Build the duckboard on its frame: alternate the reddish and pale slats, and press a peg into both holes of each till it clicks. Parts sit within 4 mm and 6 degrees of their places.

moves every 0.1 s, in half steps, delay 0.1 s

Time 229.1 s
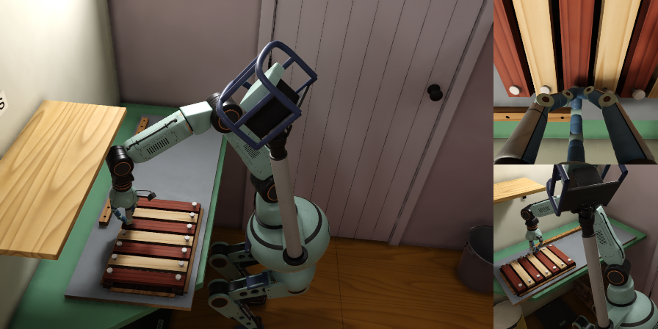C541 R420800514499600500445499417000t500495646i506504646m495504646e496712550

R498486494
R497472473500502500500
R497470453
R496486444
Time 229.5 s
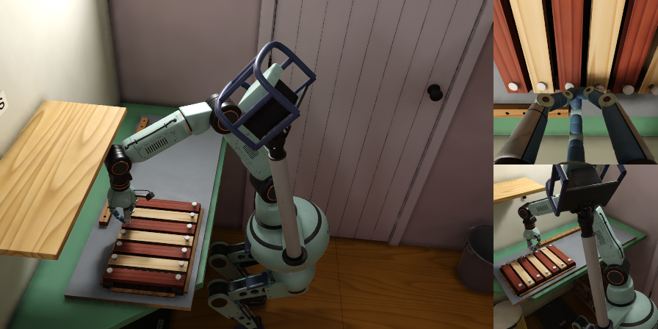C541 R420796510499600500444500417000t500495647i506504646m495504647e496713549

R496504449
R498520469
R498534488
R499538498
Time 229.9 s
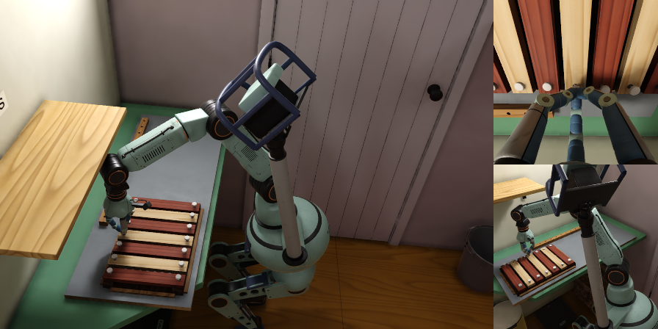C541 R419797501499600500444500417000t500495647i506504646m495504647e493715544

R499540498
R499532498
hold
hold
R500508500
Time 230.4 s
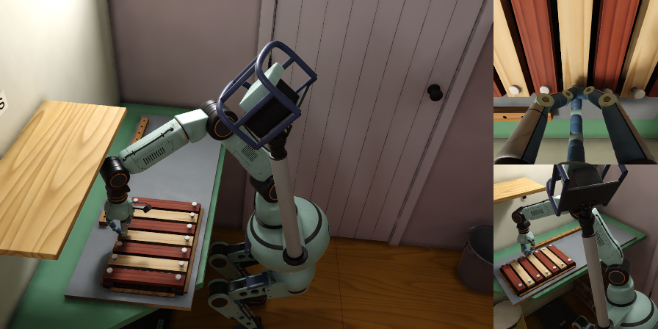C541 R419800501498600500444499417000t500495646i506504646m495504647e492716544

R499486496
R497472473
R497468453500498500500
R498486444
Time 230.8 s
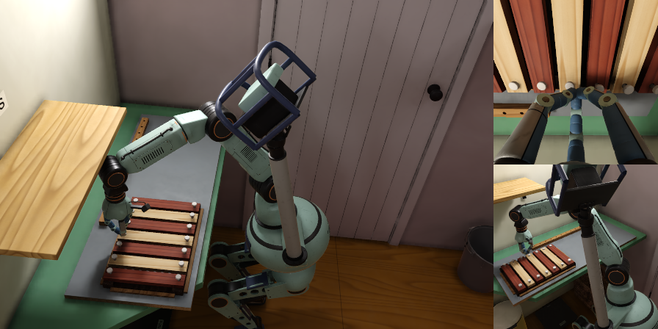C541 R419796497499600500444500417000t500495647i506504646m495504647e492716543

R497504448
R498522469
R499534490
R500536500t500512493i486491491m515490490
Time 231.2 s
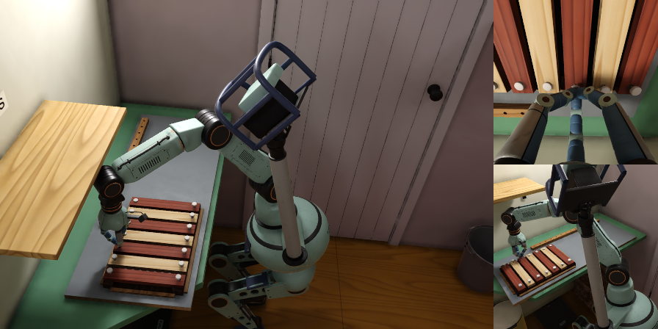C541 R418797488499600500445500417000t500495647i506504646m495504647e489720538

R500540500t500514492i483490489m518489488
R500530500
R499532498
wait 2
R499508498
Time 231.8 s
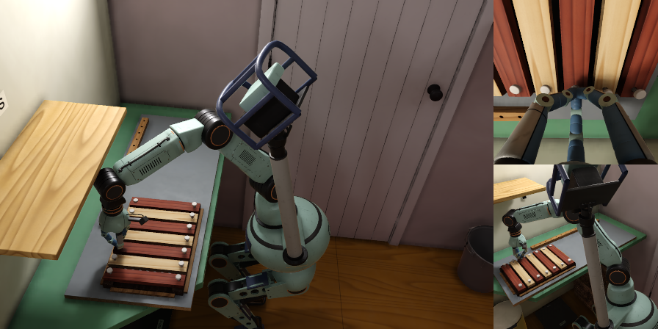C541 R418800488499600500445499417000t500495646i506504646m495504647e488720538

R498486494
R497472473
R499468452
R496486444
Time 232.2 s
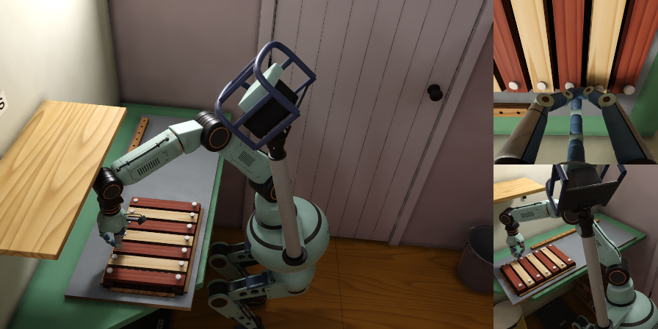C541 R418796484500600500445500417000t500495647i506504647m495504647e488721536

R496504449
R498522469
R500534487
R499538498t500512494i486491491m514490490
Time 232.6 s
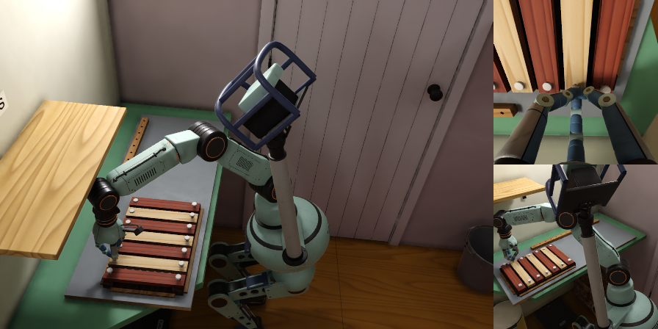C541 R418797475499600500445500417000t500495647i506504647m495504647e485725530

R500540500t500515492i483490489m517489488
R500532500i483490488m517489488
hold
Rt500514492
hold
R498528501
